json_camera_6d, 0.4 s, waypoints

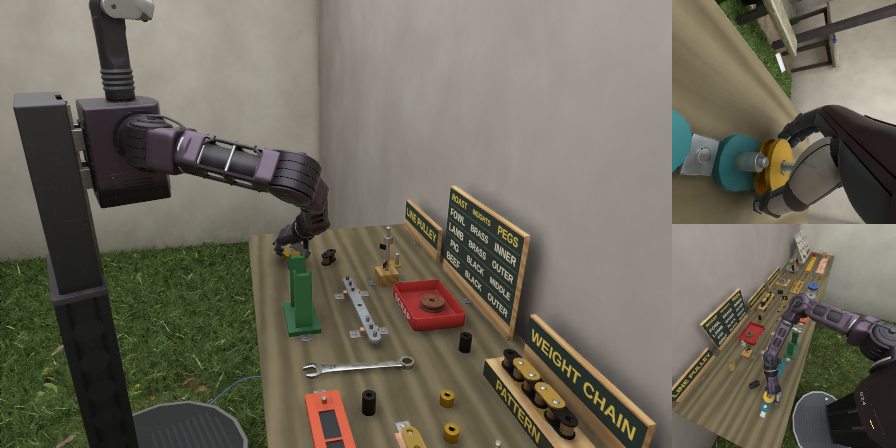R -121 83 1315, 14 59 80, -94 -18 30, 60, tips 12 3 105, 21 75 105, 5 78 106, -8 36 47, -19 34 43. Base. Camera 593, 0 -93 -37
{"arm": {"position": [-0.121, 0.083, 1.315], "rotation": [-0.318, 0.788, -0.528, -0.938, -0.180, 0.297], "gripper": 0.060, "thumb": [0.012, 0.003, 0.105], "index": [0.021, 0.075, 0.105], "middle": [0.005, 0.078, 0.106], "ring": [-0.008, 0.036, 0.047], "little": [-0.019, 0.034, 0.043]}, "base": [0.000, 0.000, 0.000]}

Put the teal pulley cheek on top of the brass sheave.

{"arm": {"position": [-0.121, 0.079, 1.313], "rotation": [-0.318, 0.787, -0.528, -0.938, -0.180, 0.297], "gripper": 0.081, "thumb": [0.012, -0.009, 0.104], "index": [0.020, 0.086, 0.105], "middle": [0.006, 0.088, 0.106], "ring": [-0.008, 0.034, 0.053], "little": [-0.018, 0.033, 0.048]}, "base": [0.000, 0.000, 0.000]}
